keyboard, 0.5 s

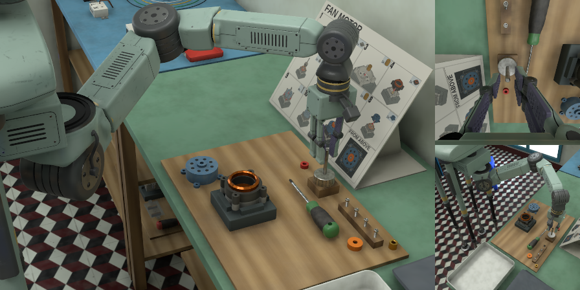R 226 755 1121, 0 100 0, -92 0 -39, 26. Base. Camera 864, 0 55 83, 100 0 0

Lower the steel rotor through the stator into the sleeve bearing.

> f10 x26
